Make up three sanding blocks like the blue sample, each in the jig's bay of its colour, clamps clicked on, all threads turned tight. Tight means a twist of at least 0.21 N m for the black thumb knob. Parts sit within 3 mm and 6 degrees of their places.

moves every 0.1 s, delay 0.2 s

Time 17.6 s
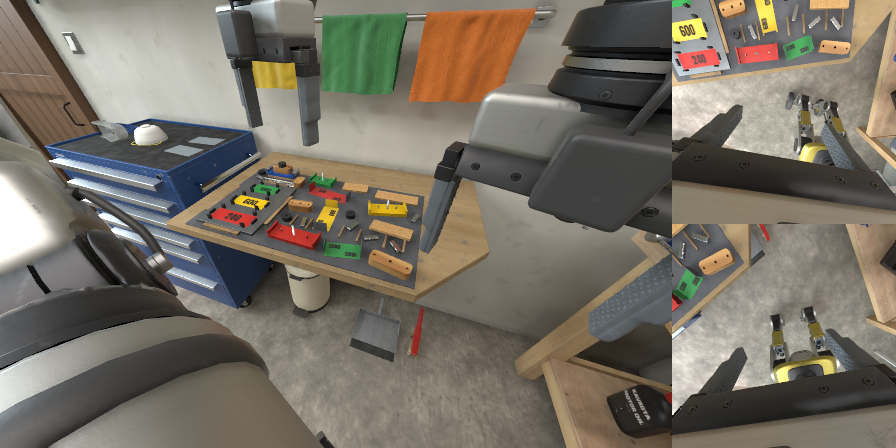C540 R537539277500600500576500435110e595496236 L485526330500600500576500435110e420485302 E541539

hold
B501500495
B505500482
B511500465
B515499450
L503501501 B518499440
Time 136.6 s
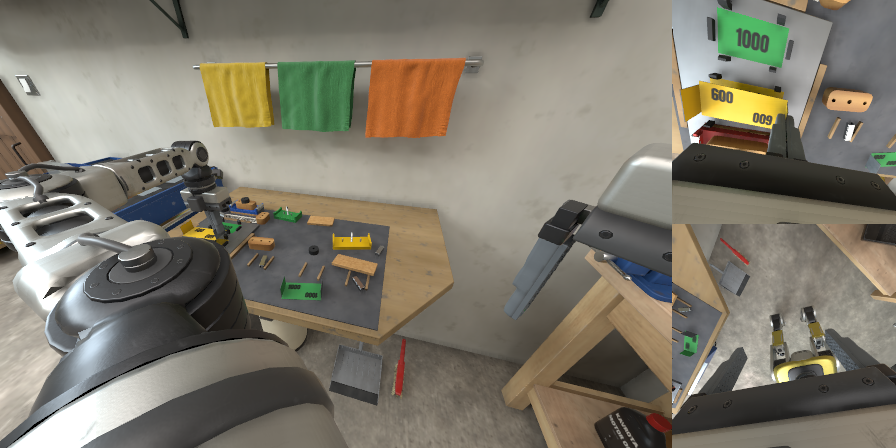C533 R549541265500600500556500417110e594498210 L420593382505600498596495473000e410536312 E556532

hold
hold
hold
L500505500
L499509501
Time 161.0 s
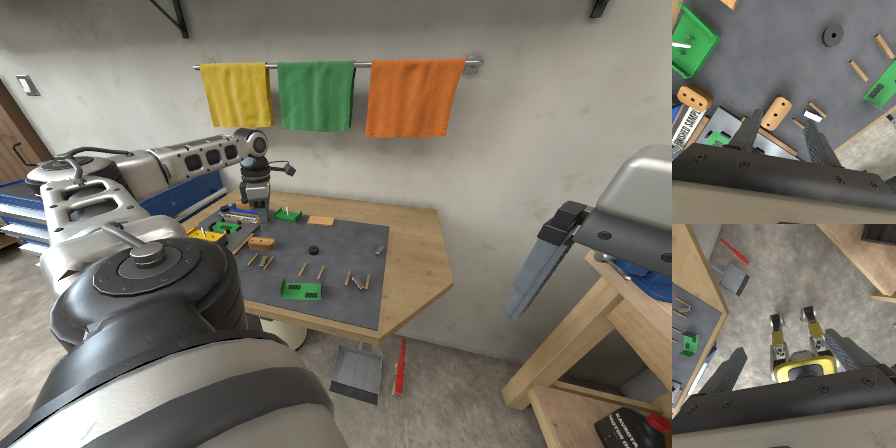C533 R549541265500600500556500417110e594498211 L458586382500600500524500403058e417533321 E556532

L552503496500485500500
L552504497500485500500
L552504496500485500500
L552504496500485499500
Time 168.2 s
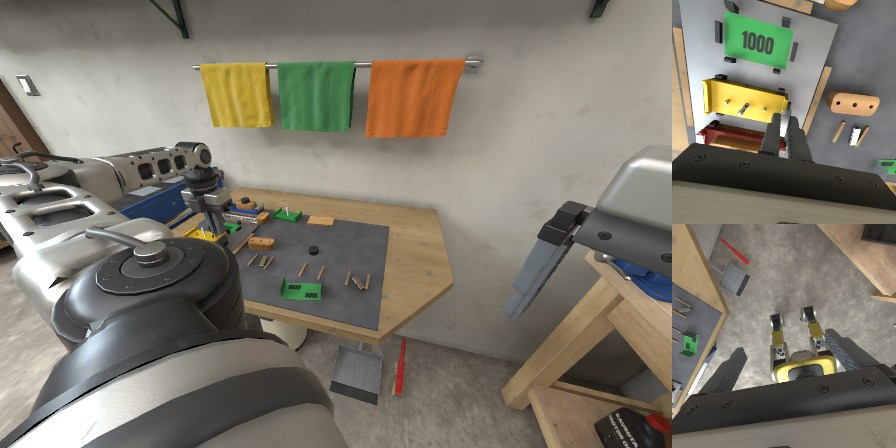C533 R549541265500600500556500417110e594498211 L419593383500600500596500474011e410532311 E556532

hold
L499504500
L499507501
L500508501
L500508500
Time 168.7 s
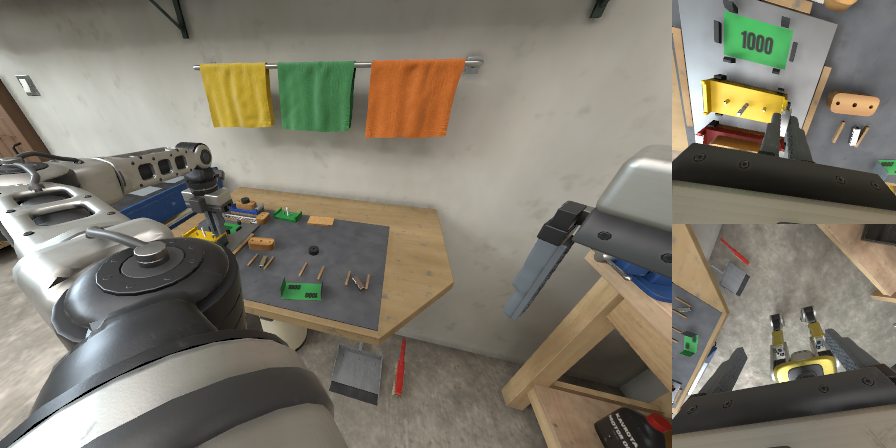C533 R549541265500600500556500417110e594498211 L419594383500600500596500474011e411532312 E556532

L500508500
L500507500
L500505500
L500504500
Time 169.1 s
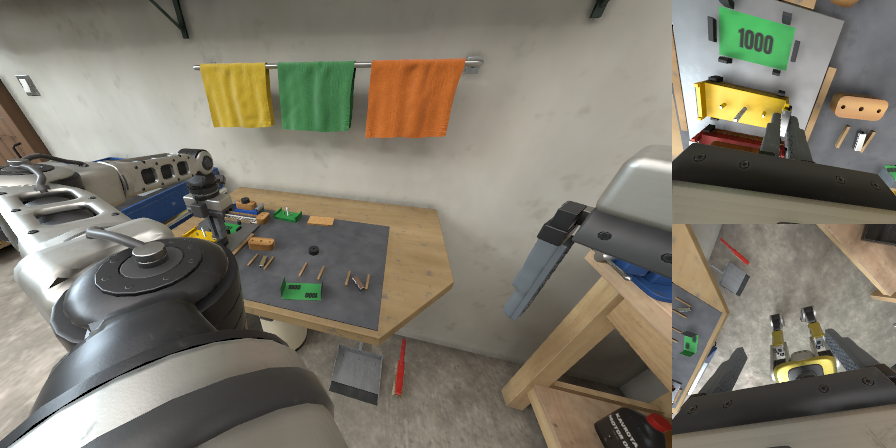C533 R549541265500600500556500417110e594498211 L419597383500600500596500474011e411533312 E556532

L500505500
L500506500
hold
hold
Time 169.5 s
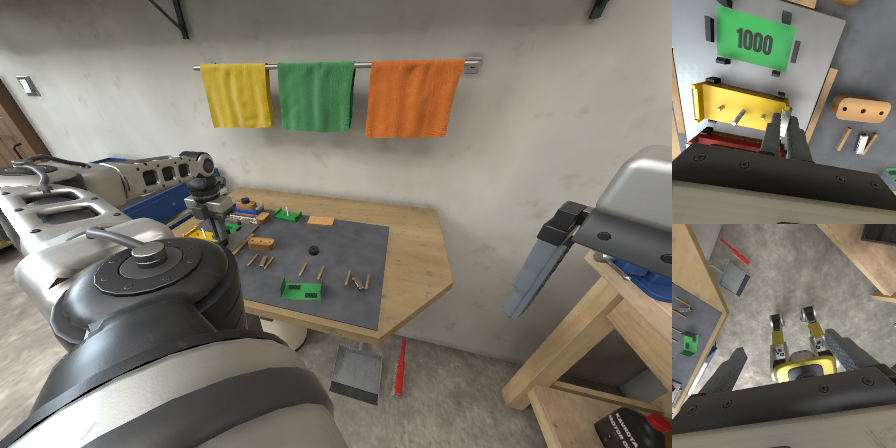C533 R549541266500600500556500417110e594499211 L419598383500600500596501474011e411533312 E556532

L500502500
L500499500
L500498500
L500497500
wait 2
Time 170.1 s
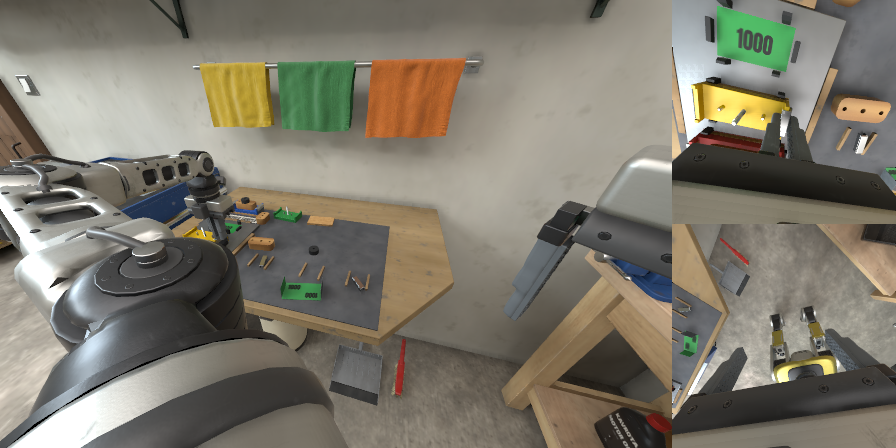C533 R549541265500600500556500417110e594498210 L419598383500600500596500474011e411533312 E556532

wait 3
L500501499
hold
L500501500
L500501500500500500500
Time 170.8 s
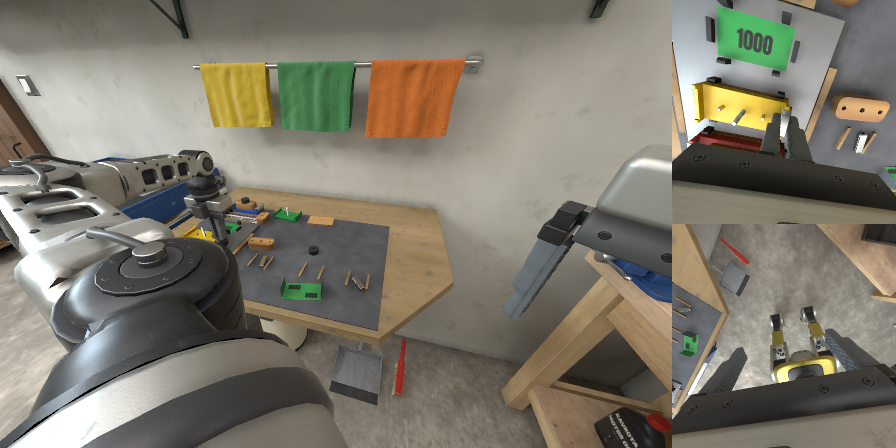C533 R549541265500600500556500417110e594498211 L419598383500600500596500474011e411533312 E556532

L500501500
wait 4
L500501500
hold
hold
L500501500500500500510
hold
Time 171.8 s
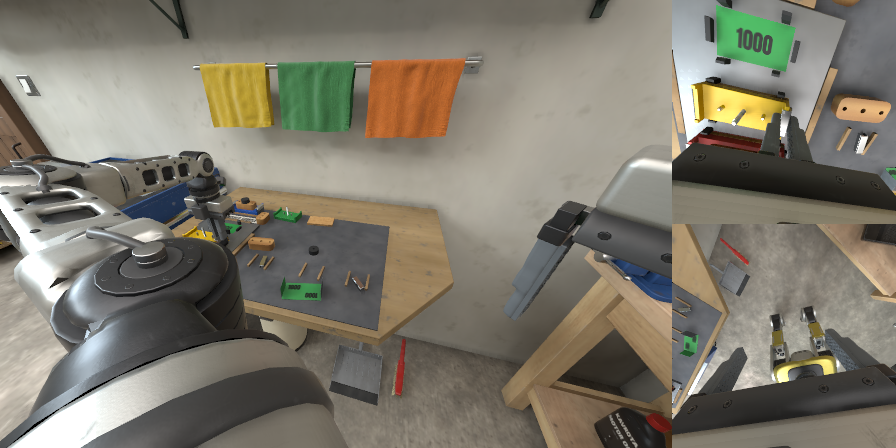C533 R549541265500600500556500417110e594498211 L419598383500600500596500474011e411533312 E556532

hold
hold
L500495500
L500488500
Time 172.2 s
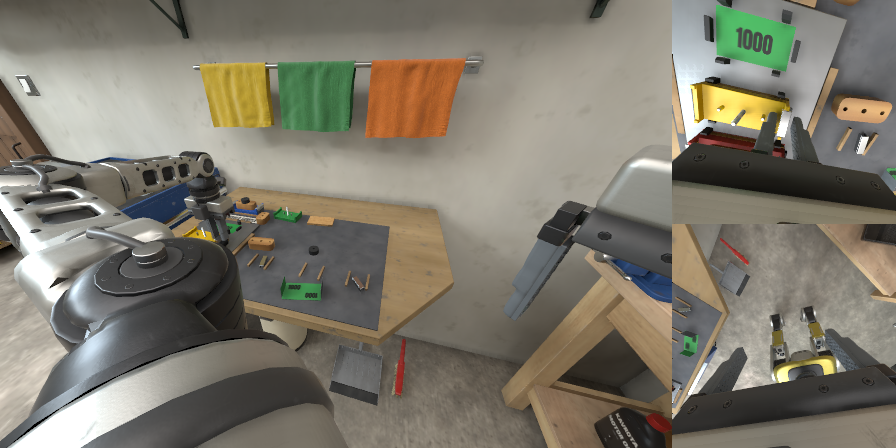C533 R549541265500600500556500417110e594498211 L419598383500600500596500474021e411533312 E556532

L505484497e498501497
L514484492500499500500e496499492
L525487485500498500500e495497491
L537490479500497500500
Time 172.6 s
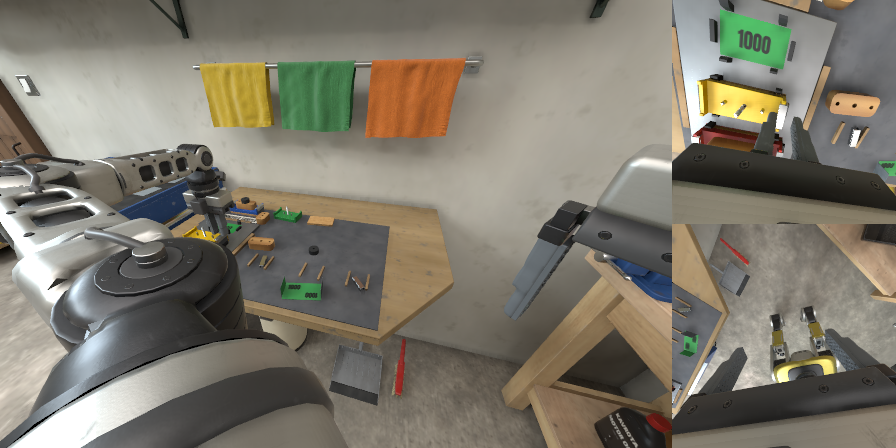C533 R549541265500600500556500417110e594498211 L422592382500600501597500474021e410532310 E556532

L544492475500496500500
L547494474499496499500
L547497473499496499500
L547498474500496500500e501500502
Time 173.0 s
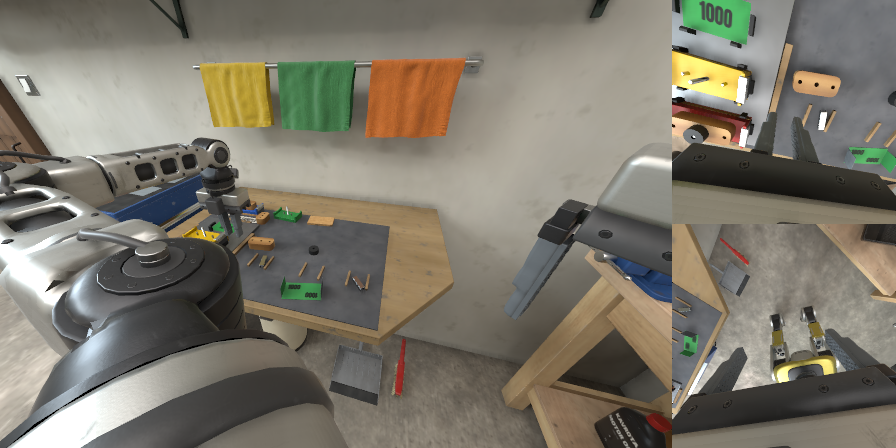C533 R549541265500600500556500417110e594498211 L440588371500600501598500479021e408530306 E556532

L547499474500496500500e503502506
L548500474499497499500e505504511
L547501473499497499500
L547502474500496499500
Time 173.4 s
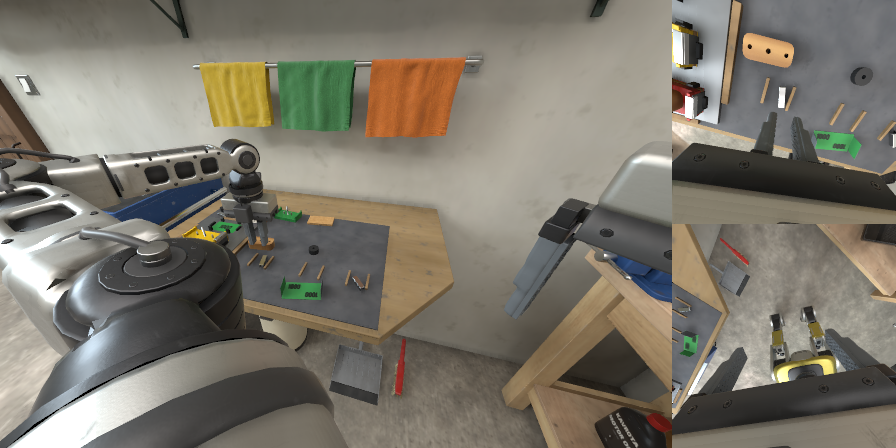C533 R549540265500600500556500417110e594498211 L458588361499600501599501484021e408530307 E556532

L546503474500496500500
L547504474499496500500
L545506475499496499500
L540507477500496499500e522507526
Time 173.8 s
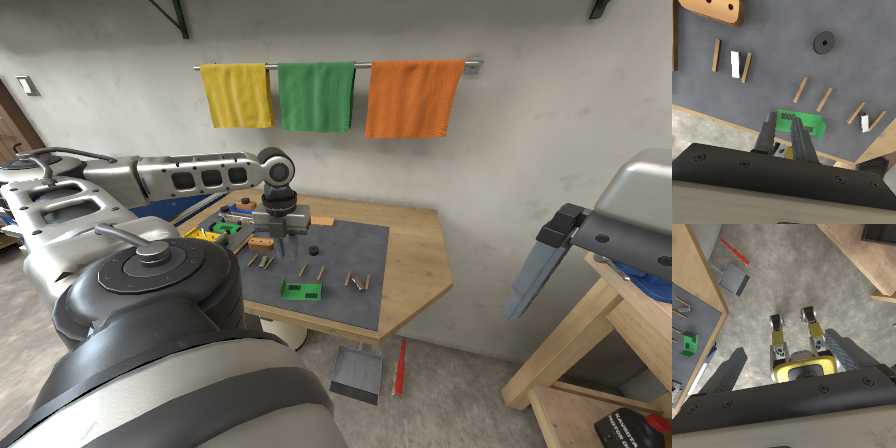C533 R549541265500600500556500417110e594499211 L478589350500600501599501489021e413531315 E556532

L532509482
L521510488500499500500
L511509494499499500500
L504506498
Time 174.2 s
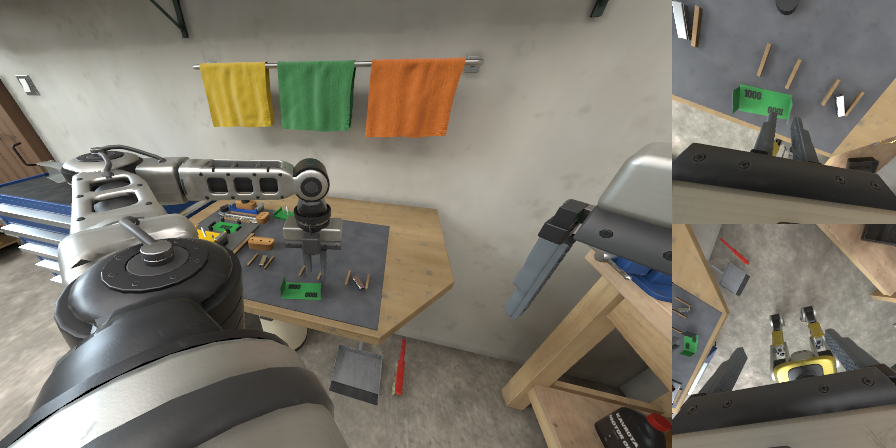C533 R549541265500600500556500417110e594498211 L494592341500600501600500494021e422533327 E556532

L501503500
L500502500
hold
hold
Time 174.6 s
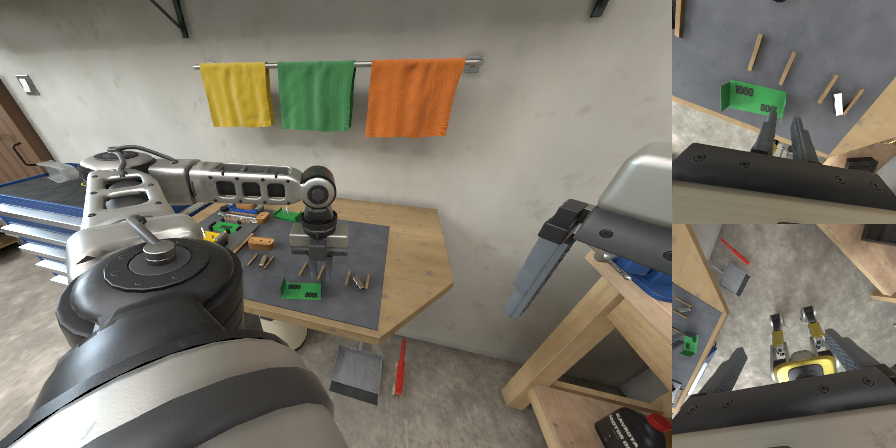C533 R549541265500600500556500417110e594498211 L496595339500600500600500495021e425533329 E556532

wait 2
L499505501
L499511502501499500500
L500514502
L500515501
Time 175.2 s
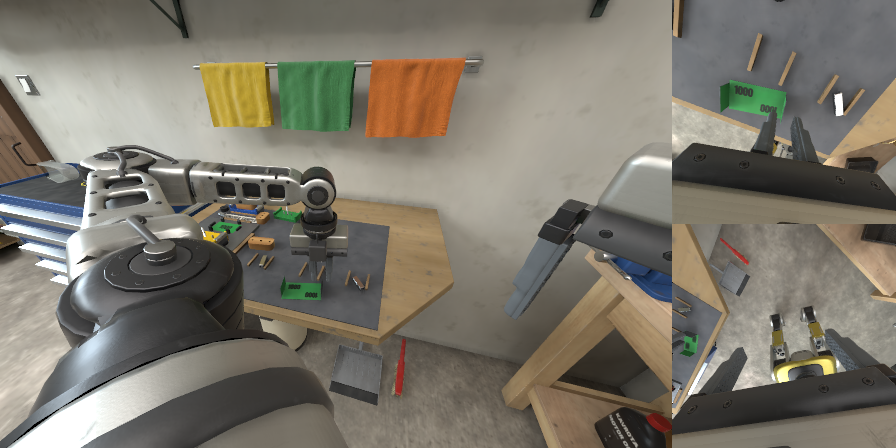C533 R549541265500600500556500417110e594498211 L496596340500600500600500494021e425533329 E556532

L500513501
L500510501
L500507500
L500504500
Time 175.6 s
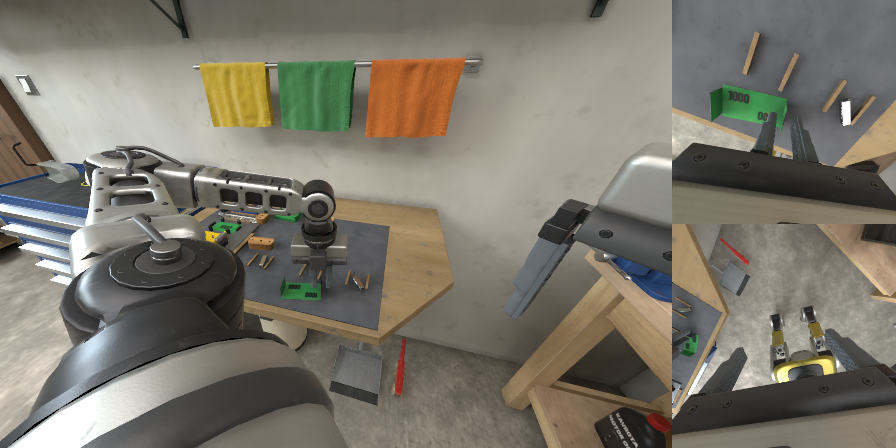C533 R549541265500600500556500417110e594498211 L496602340500600501600500495021e426533330 E556532

hold
hold
hold
L500500500500500500479
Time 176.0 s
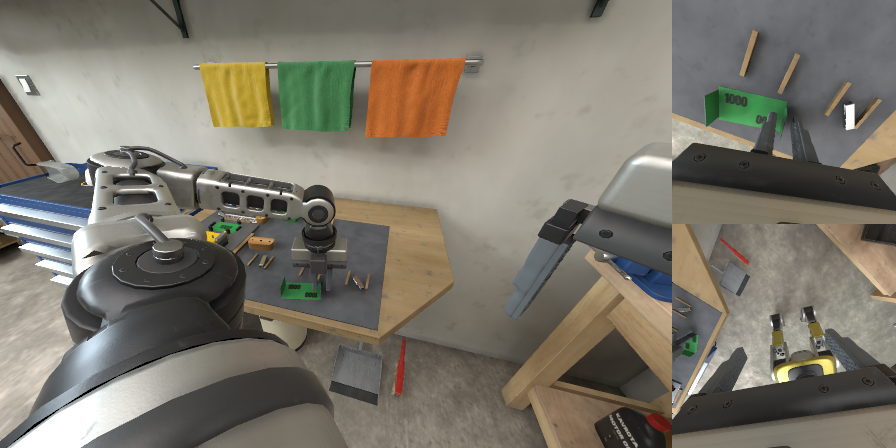C533 R549541265500600500556500417110e594498211 L496604340500600501600500495021e426533330 E556532

hold
hold
hold
L500496499
L500489499
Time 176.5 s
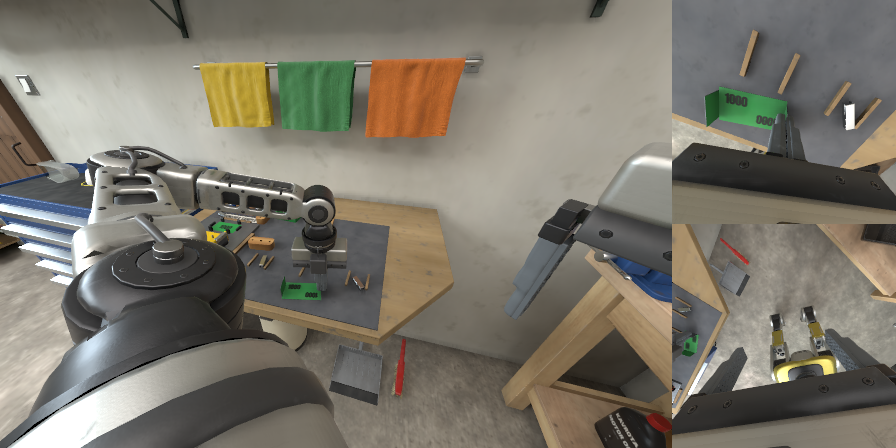C533 R549541265500600500556500417110e594498211 L496604340500600501600500495000e426533330 E556532

L496483504
L489480510500501499500
L480481519500502499500
L470484527500503499500e481499480
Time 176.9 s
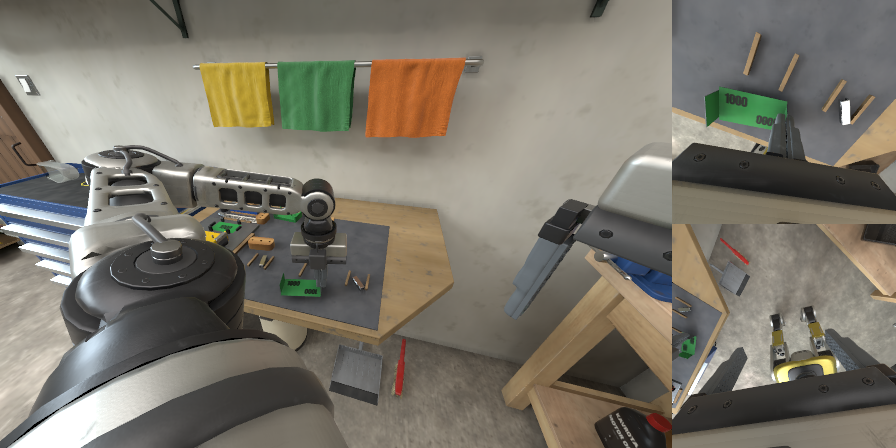C533 R549541265500600500556500417110e594498211 L494598341500600501600500495000e423532328 E556532

L463487532500503499500
L461490533499503499500
L461492534500503500500
L461494534500504500500
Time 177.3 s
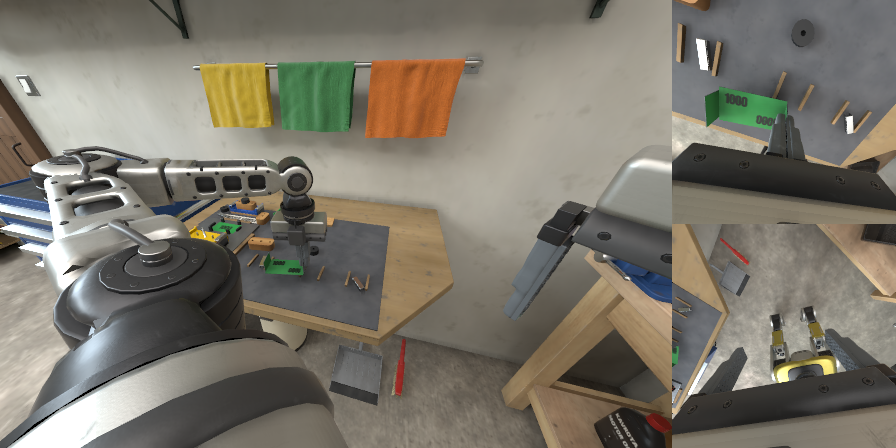C533 R549541265500600500556500417110e594499211 L483593352502600501600498492000e417532321 E556532

L460495534500504499500e495502493
L460496535500503499500
L461497535501503499500
L461497534501504500500
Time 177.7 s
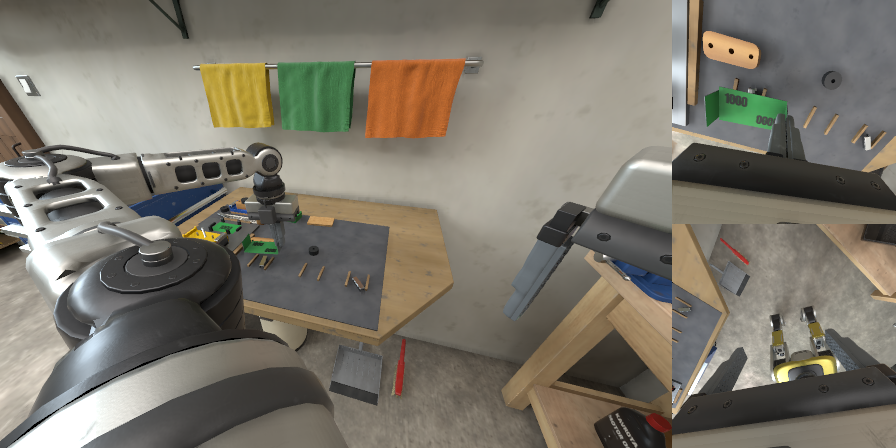C533 R549541265500600500556500417110e594499211 L466590366503600499599497486000e413532316 E556532

L461498534500504500500
L461499535500504499500
L461501535500504499500
L461502535501504500500e515507519
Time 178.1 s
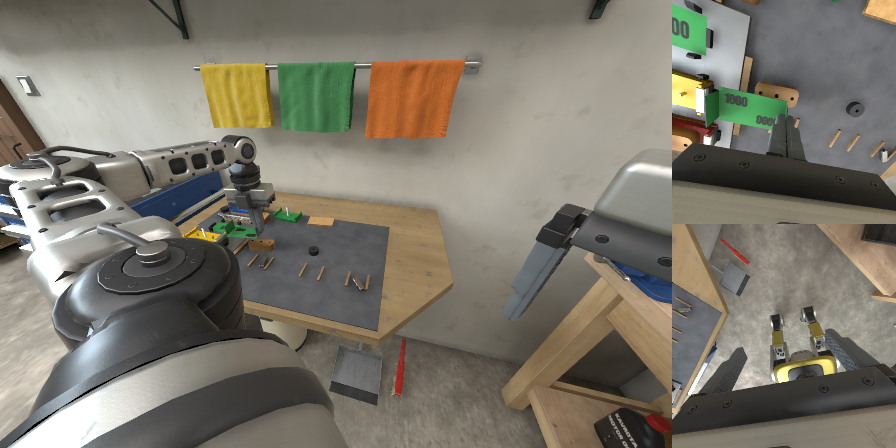C533 R549541265500600500556500417110e594499211 L447589383505600499598495481000e415532319 E556532

L463504533501503500500
L466505531500503500500
L473507525500503500500
L483509516
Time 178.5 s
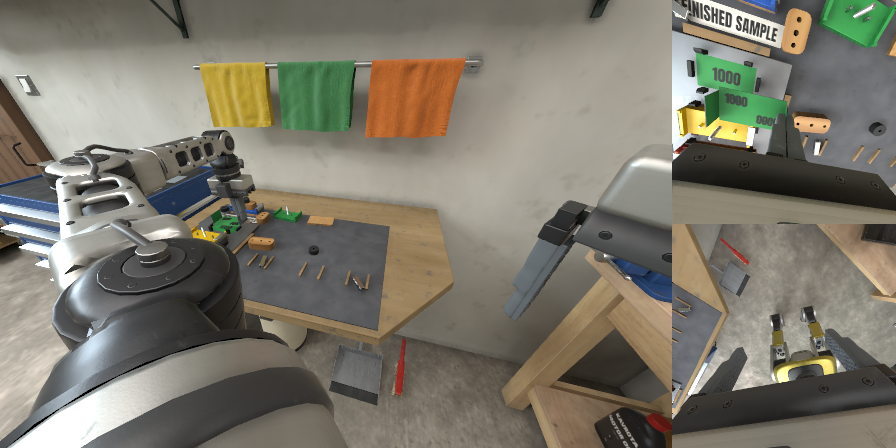C533 R549541265500600500556500417110e594498211 L430589398507600499597493476000e424534328 E556532

L491508509501501501500
L497506504
L500504501
L501502500
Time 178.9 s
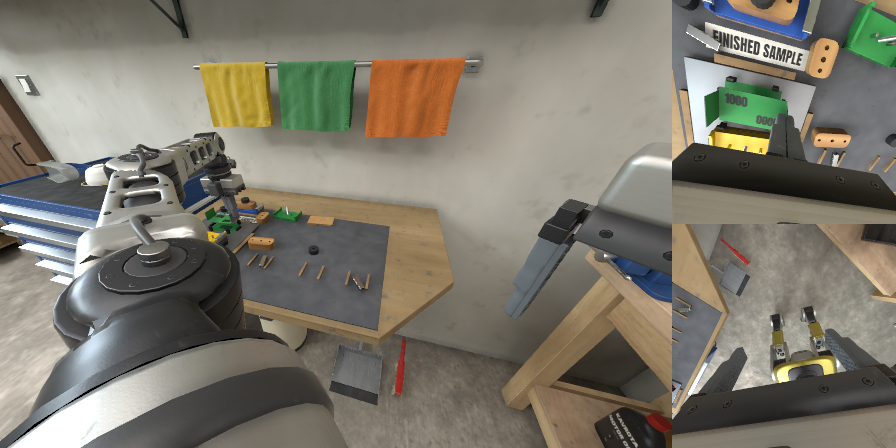C533 R549541265500600500556500417110e594498210 L423592404507600499596493474000e430535333 E556532

hold
hold
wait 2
L500505501
L499509501
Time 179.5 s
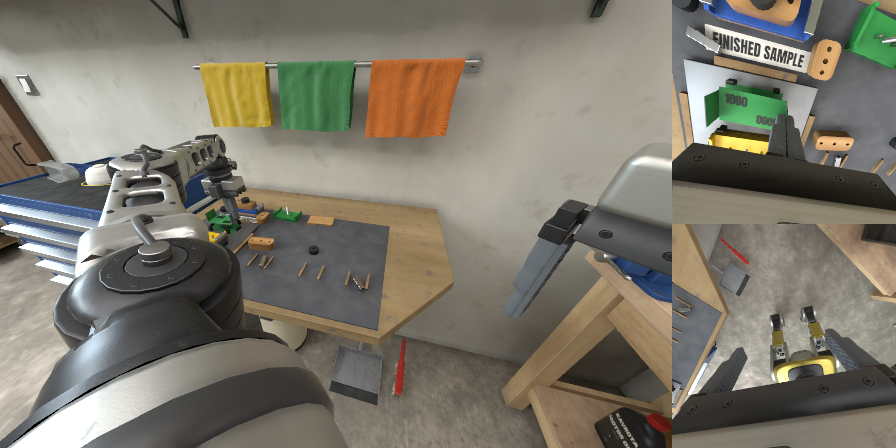C533 R549541265500600500556500417110e594498211 L423593404507600499596493473000e430535333 E556532

L499510501
L499508500
L500507500
L499506500
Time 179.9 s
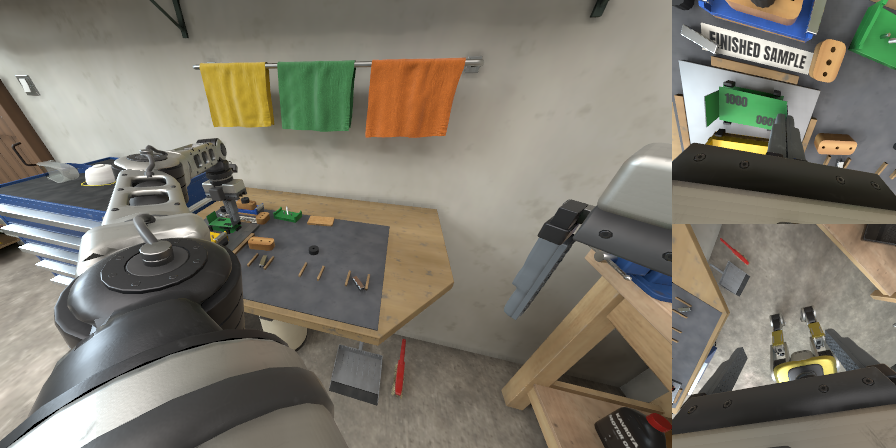C533 R549541265500600500556500417110e594498211 L423597404507600499596493473000e431536334 E556532

L499504501
L498502501500500501500
L499504500500500502500
L500506500500500503500
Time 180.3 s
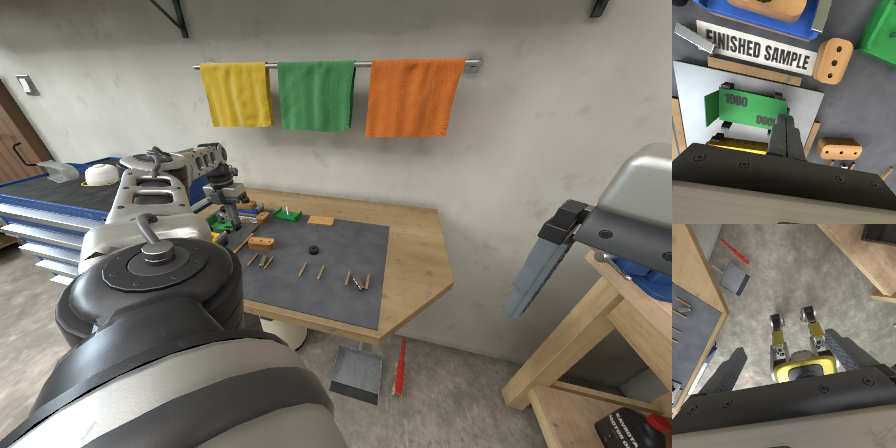C533 R549541265500600500556500417110e594498211 L422599404507600499596493473000e431536334 E556532

L501506500501500504500
L501505500502500504500
hold
L500501500500500501500
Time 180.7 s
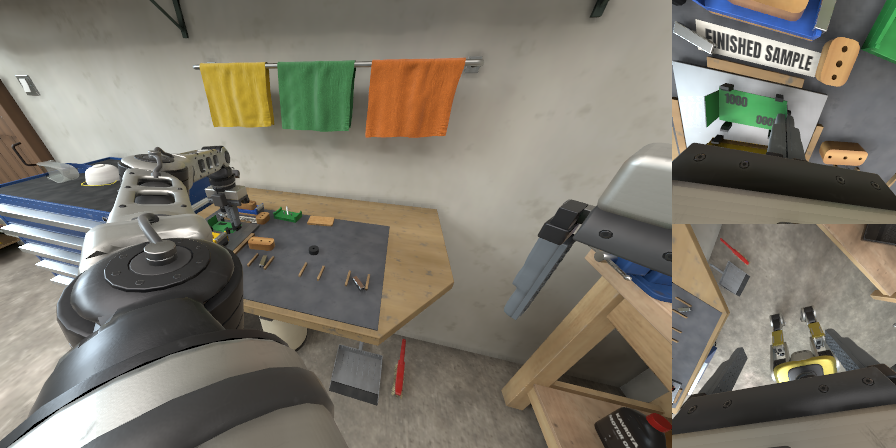C533 R549541265500600500556500417110e594498211 L422601405502600499596498474000e431536334 E556532

hold
hold
L500500500500500500524
hold
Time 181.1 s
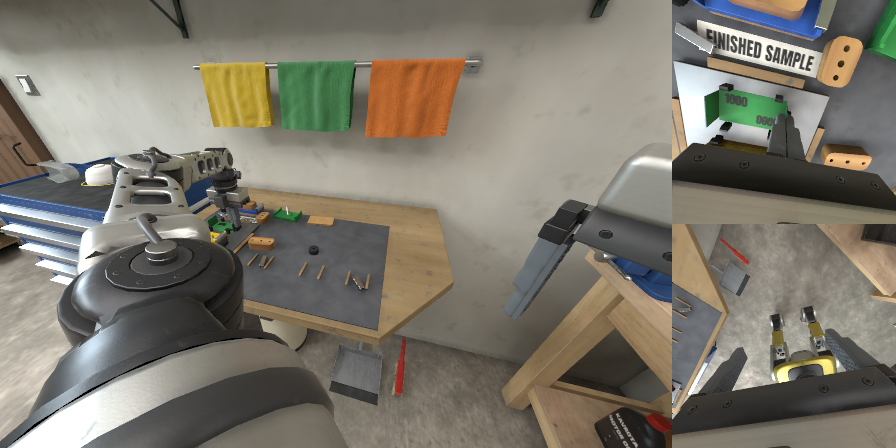C533 R549541265500600500556500417110e594498211 L422601405500600500596500474000e430536333 E556532

hold
hold
L500494500
L500482500
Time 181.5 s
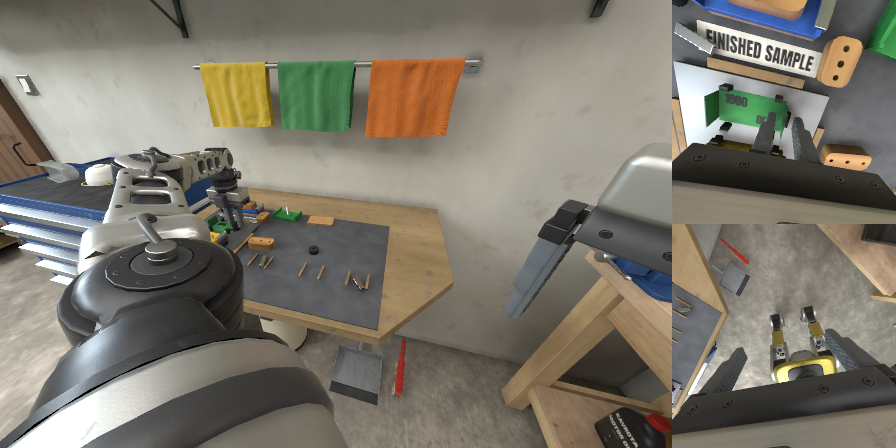C533 R549541265500600500556500417110e594498211 L422601405500600500596500474024e430536333 E556532

L504476495500499500500
L510478488500497500500
L518483478500496500500
L526488468500495500500
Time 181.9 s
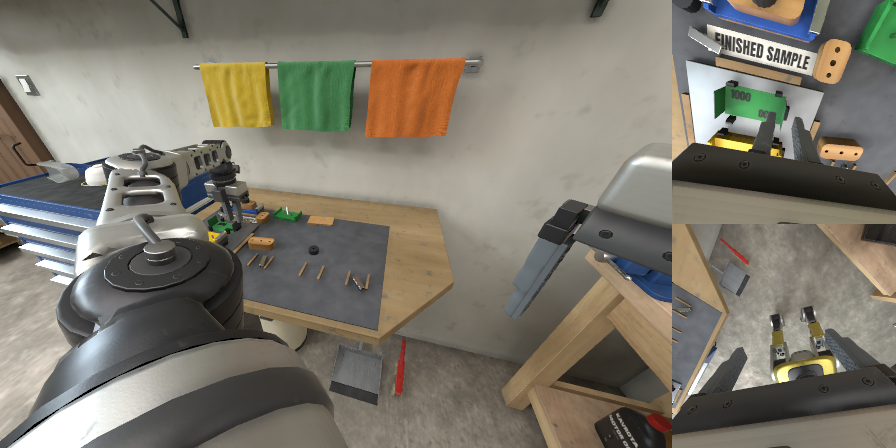C533 R549541265500600500556500417110e594498211 L423595404500600500597500474024e428535332 E556532

L531493461499493499500
L533497459499492499500e479496473
L533501459499493499500e483500477
L533504459499493499500
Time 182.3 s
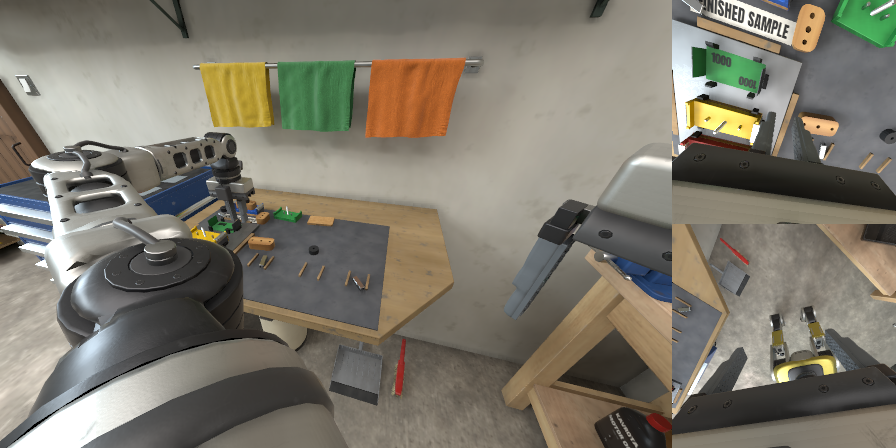C533 R549541265500600500556500417110e594498211 L433589391500600501598501482024e417531321 E556532

L532506461499493499500
L529509465499494499500
L523512473499495499500
L514513483
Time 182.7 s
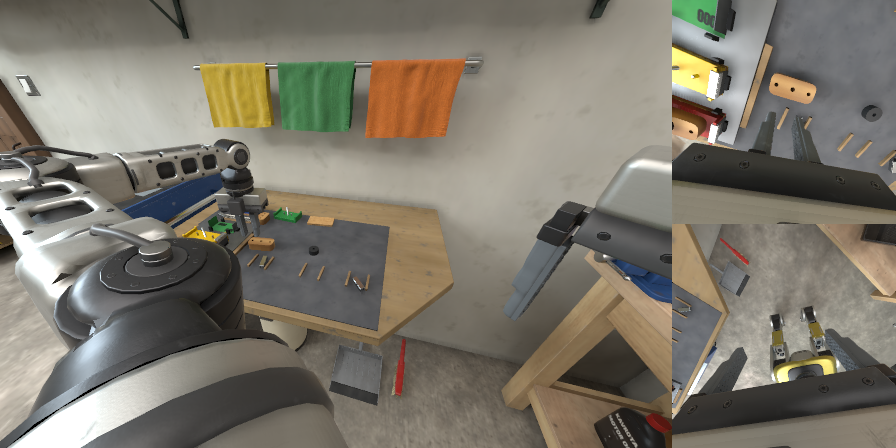C533 R549541265500600500556500417110e594499211 L447591374500600501600500492024e411530311 E556532

L507511491500498500500
L503507497500499500500
L500504500
L500502500
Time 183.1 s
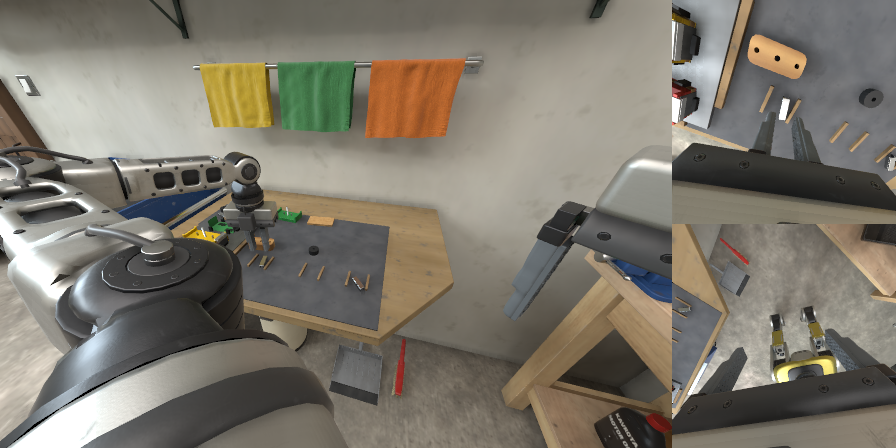C533 R549541265500600500556500417110e594498211 L454595365500600501600500498024e409530309 E556532

L500501500
hold
hold
hold
L500505500
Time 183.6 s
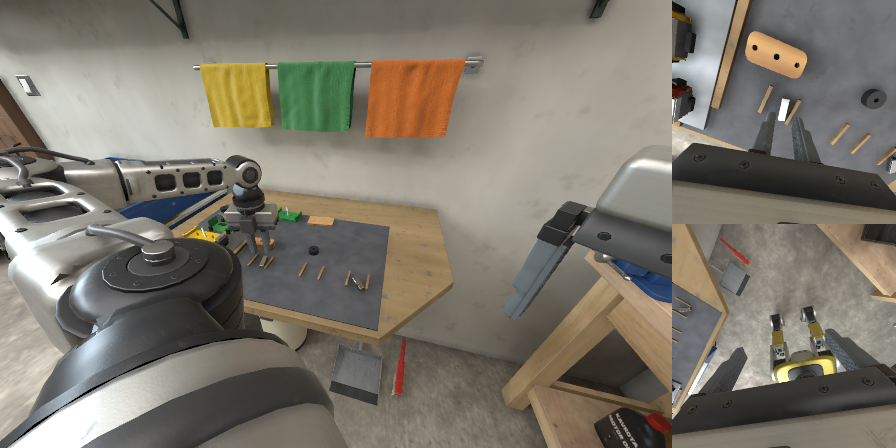C533 R549541265500600500556500417110e594499211 L454597365500600500600500498024e410530309 E556532

L499511501500499500500
L499515501
L499515500500499500500e501503502
L500513500e500505501
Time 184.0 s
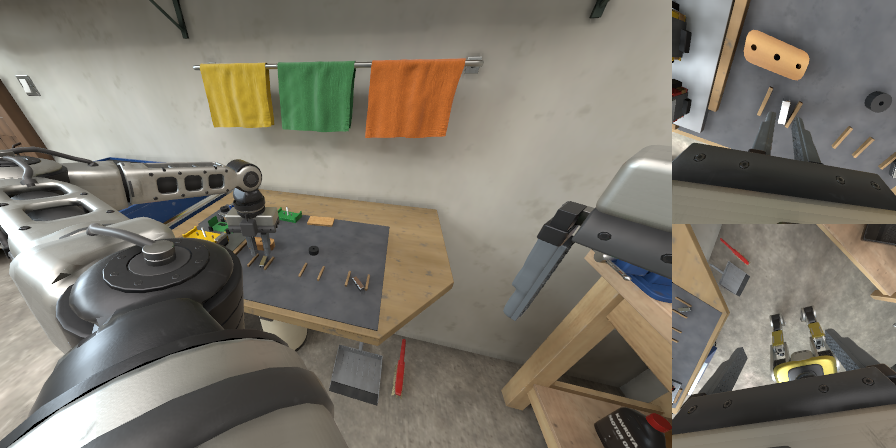C533 R549541265500600500556500417110e594498211 L454601366500600500600500499024e410530310 E556532

L500510500
L500507500
L500504500
hold
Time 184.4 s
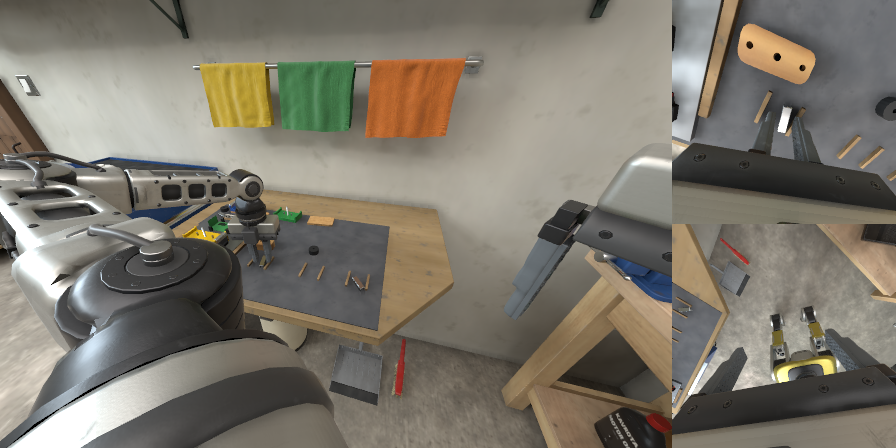C533 R549541265500600500556500417110e594498211 L454605365500600500600500499024e410531311 E556532

hold
L500501500500500500476
hold
hold
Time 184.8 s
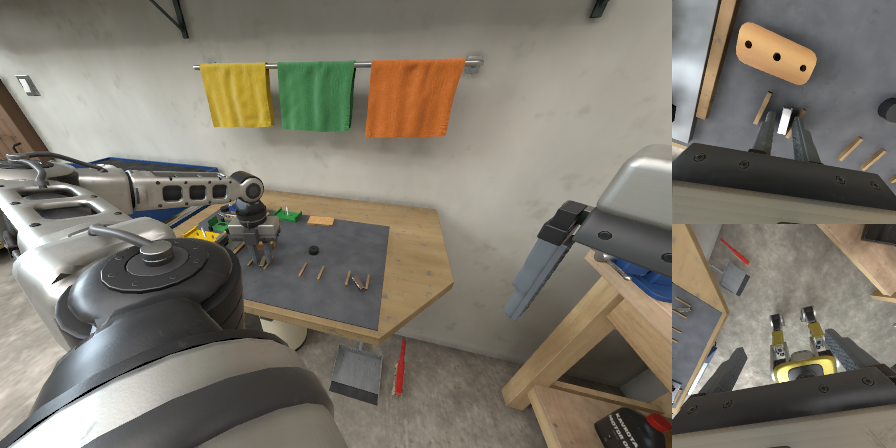C533 R549541265500600500556500417110e594498211 L454605366500600500600500499011e410531311 E556532

hold
L500499500
L500492500
L499485501
L491481503500501500500
L482479507500502500500
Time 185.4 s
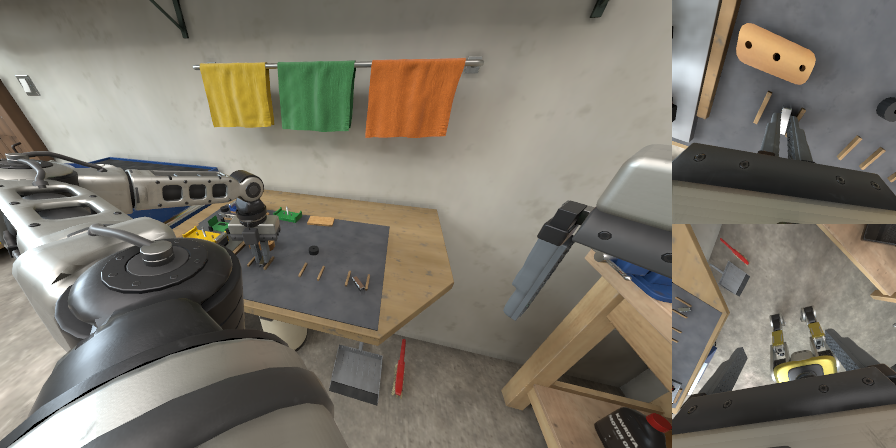C533 R549541265500600500556500417110e594498211 L454603366500600500600500499011e410531310 E556532

L471479511500504500500
L462480515500505500500
L457482517500505500500e497501494
L456484518500505501500
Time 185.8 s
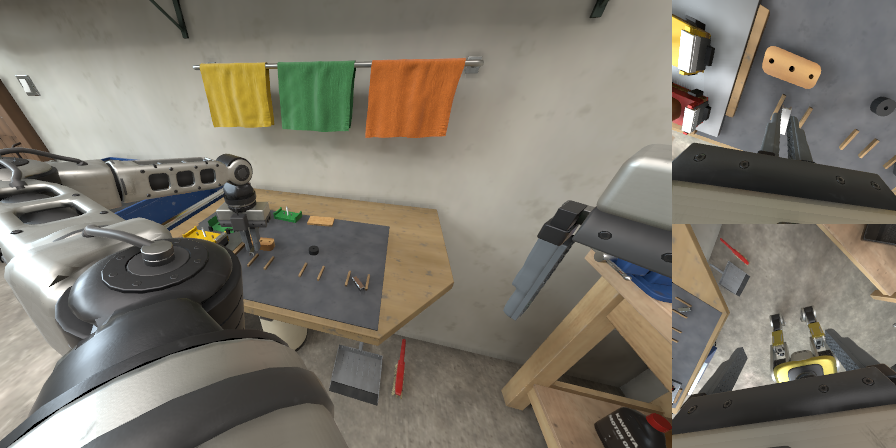C533 R549541265500600500556500417110e594498211 L447595369500600500600500496011e409530308 E556532

L456486518500506501500
L456488518500506501500
L455490519500506500500
L454493518500506500500
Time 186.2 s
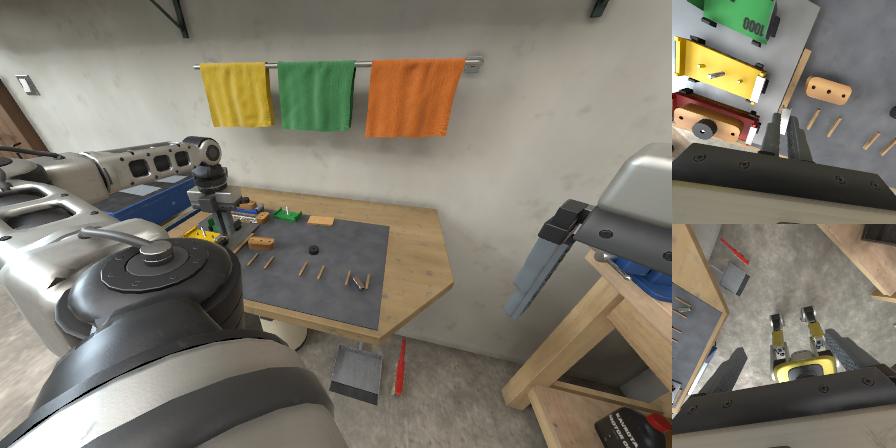C533 R549541265500600500556500417110e594498211 L425587377500600500599500487011e409529307 E556532

L454496518501506501500
L454499519501505501500
L459506517500505501500
L467512514500504501500
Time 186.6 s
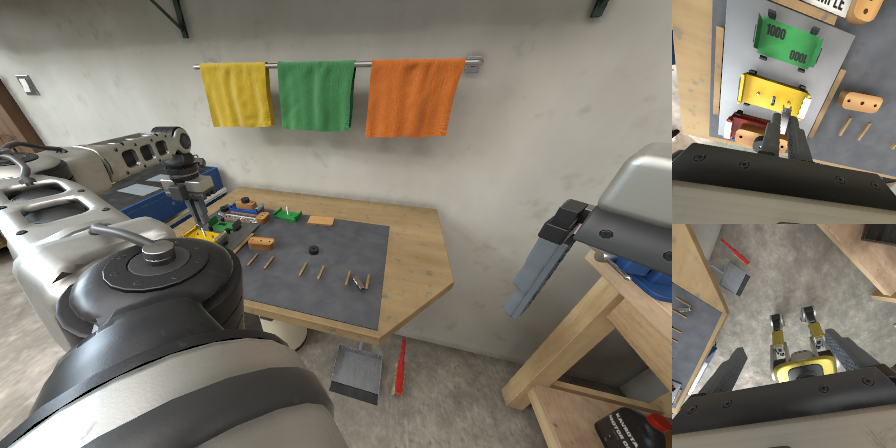C533 R549541265500600500556500417110e594498211 L408585384501600500598499479011e411530312 E556532

L479515509500503501500
L490514505
L497510502
L499506501
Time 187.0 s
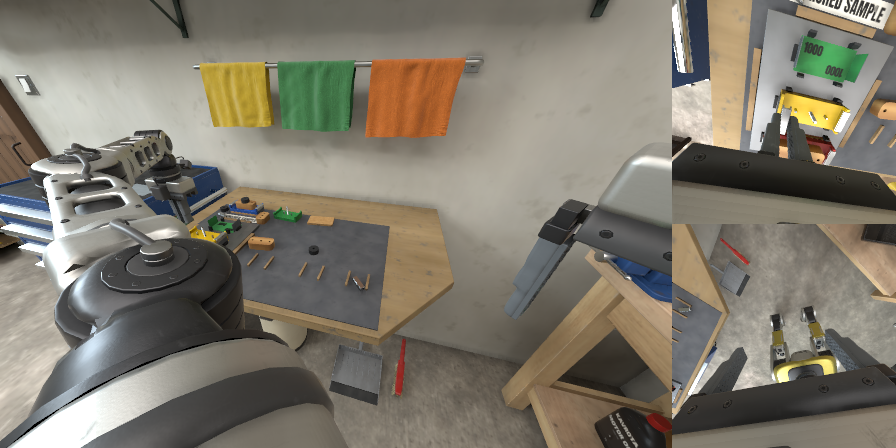C533 R549541265500600500556500417110e594498210 L393589390501600499596499473011e418533322 E556532

hold
L501501500
hold
hold
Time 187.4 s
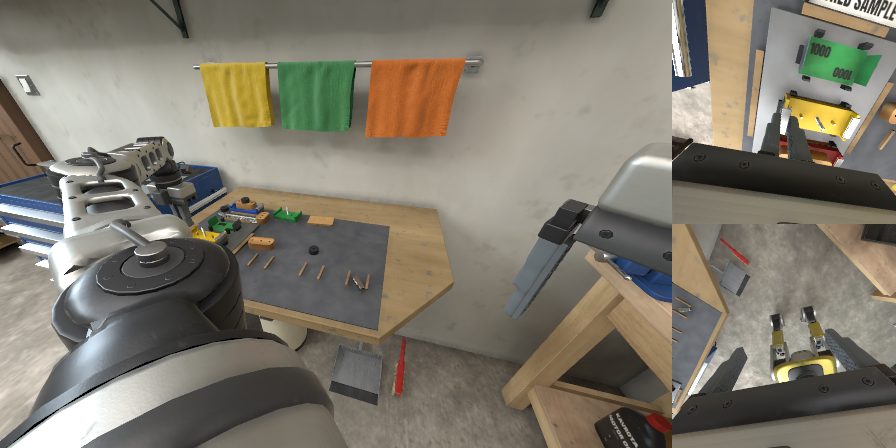C533 R549541265500600500556500417110e594498211 L392592390500600499596500473011e419534324 E556532

hold
L500504500501500500500
L500508500
L499509500
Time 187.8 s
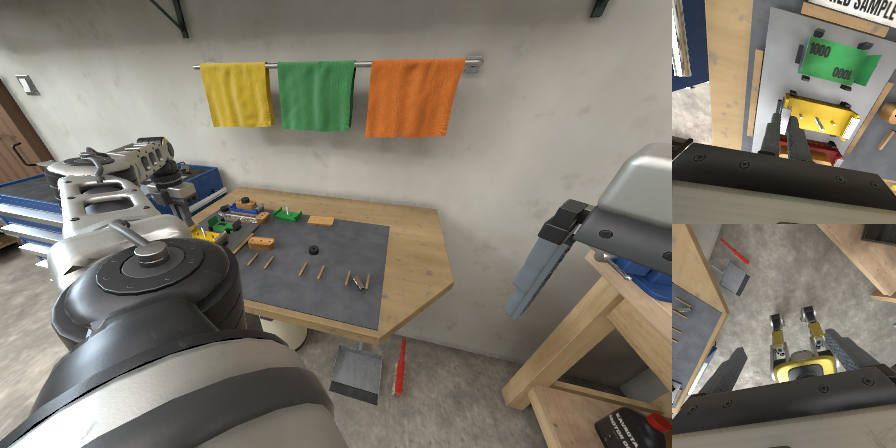C533 R549541265500600500556500417110e594498211 L393592390500600500596500473011e419534323 E556532

L499508500
L500507500
L500507500
L500506500
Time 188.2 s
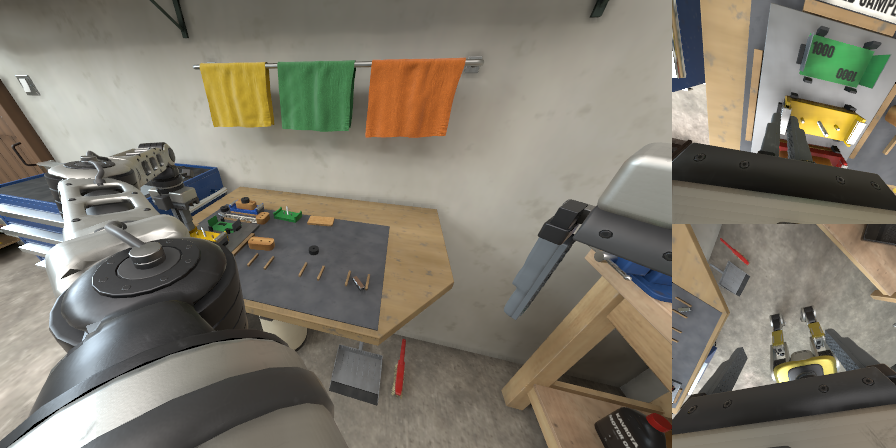C533 R549541265500600500556500417110e594498211 L392596390500600500596500473011e419535323 E556532

L500504500
L500505501
L500506501
hold
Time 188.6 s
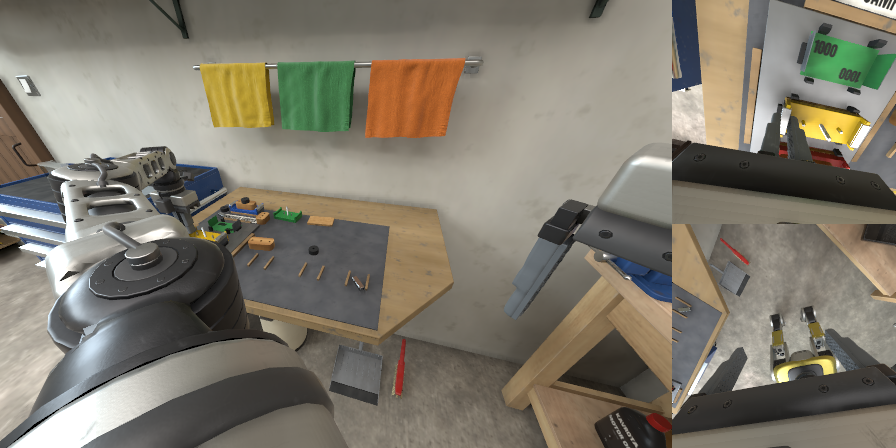C533 R549541266500600500556500417110e594498211 L392597390500600500596500473011e419536324 E556532

hold
L500502501
L500499501
L500498500
hold
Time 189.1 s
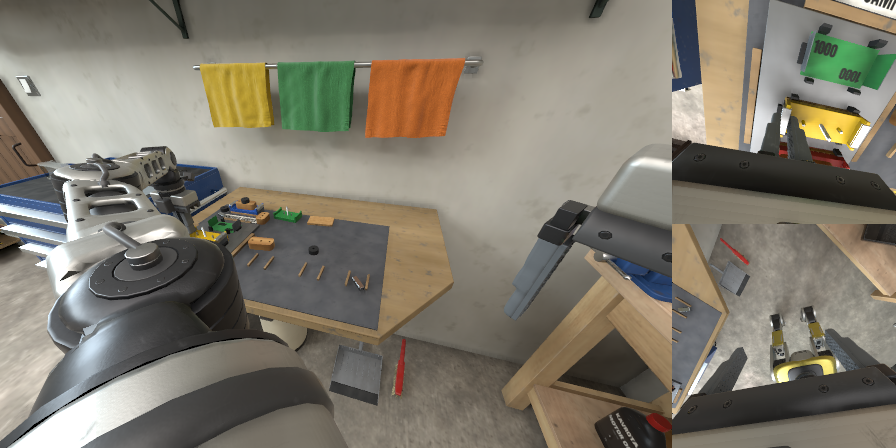C533 R549541265500600500556500417110e594498211 L392597390500600500596500473011e419536323 E556532

L500498500
hold
L501499500
hold
